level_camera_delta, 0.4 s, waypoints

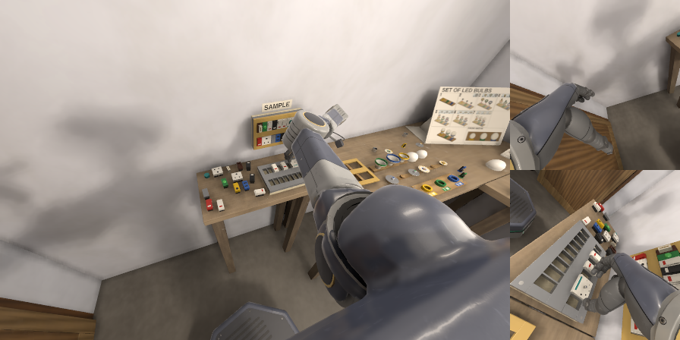R 190 515 602, -9 97 22, -94 0 -34, 52, tips 15 13 125, 23 80 125, 6 80 126, -10 40 62, -22 40 56. L -467 272 29, 0 100 0, 57 0 -82, 96, tips 15 12 123, 21 -106 124, 4 -106 125, -13 -107 122, -28 -104 102. Base. Head -35 45. Camera 587, 0 70 71, 100 0 0

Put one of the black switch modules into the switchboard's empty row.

R495500498499501500490t500508500i500492501m500492500r500500504l501500503 L500500500 B500500500
